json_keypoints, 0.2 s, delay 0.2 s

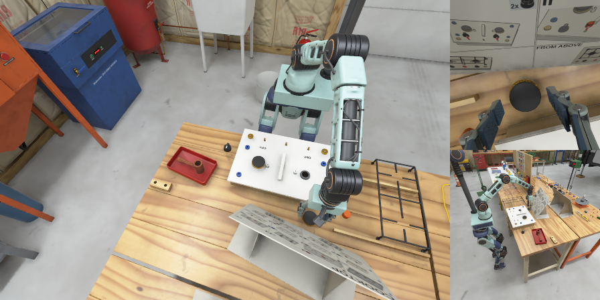R 625 134 917, -1 -1 -100, -1 -100 1, 72. Base. Camera 940 -48 1717, -52 -22 -82, -29 95 -6
{"arm": {"points": [626.3, 134.4, 1037.1, 625.7, 179.7, 916.7, 625.0, 87.4, 917.4]}, "base": [0.0, 0.0, 0.000]}

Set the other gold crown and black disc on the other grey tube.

{"arm": {"points": [626.7, 134.4, 1008.3, 626.1, 179.7, 888.0, 625.5, 87.4, 888.6]}, "base": [0.0, -0.1, 0.000]}
